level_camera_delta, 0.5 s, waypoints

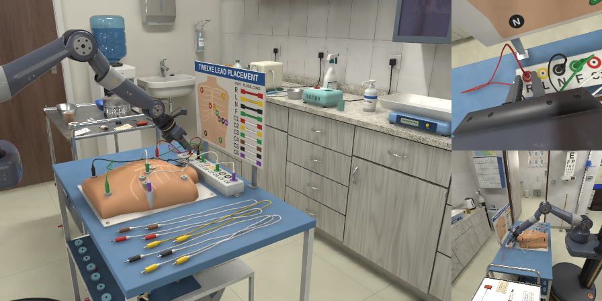R -161 490 1480, 50 79 35, 58 -1 -82, 21. Base. Camera 563, 0 32 95, 100 1 0

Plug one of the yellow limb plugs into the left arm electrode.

R433375401467492526500 B500500500
